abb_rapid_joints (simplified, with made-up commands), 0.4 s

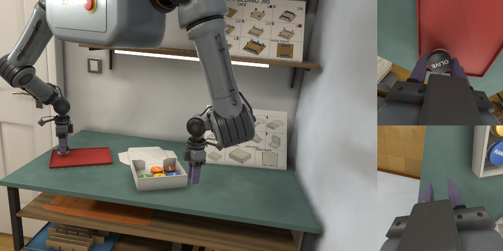R joints 6 23 -42 93 -70 -67 -34, 293 -126 95, 0 0 -100, 58 82 0, 34. L joints -27 26 31 75 -55 -47 -10, 168 551 42, 0 0 -100, -57 -82 0, 52. Torso joints 675. Base. Camera -521 -678 603, 77 56 -30, 61 -79 8
T_ROB_R: MoveAbsJ [6.1,23.0,-41.6,92.6,-69.7,-67.4,-34.5], v10, fine, tool0;
T_ROB_R: g_MoveTo 33.8;
T_ROB_L: MoveAbsJ [-26.9,25.7,30.8,74.9,-54.9,-46.7,-9.5], v10, fine, tool0;
T_ROB_L: g_MoveTo 51.7;
Set_torso [674.6];
Set_base [0.0,0.0,0.0];

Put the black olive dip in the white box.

T_ROB_R: MoveAbsJ [6.1,23.0,-41.4,92.7,-70.0,-67.5,-34.3], v10, fine, tool0;
T_ROB_L: MoveAbsJ [-28.7,21.5,36.3,90.5,-71.1,-54.9,5.3], v200, fine, tool0;
T_ROB_L: g_MoveTo 48.6;
Set_base [0.1,0.0,0.0];
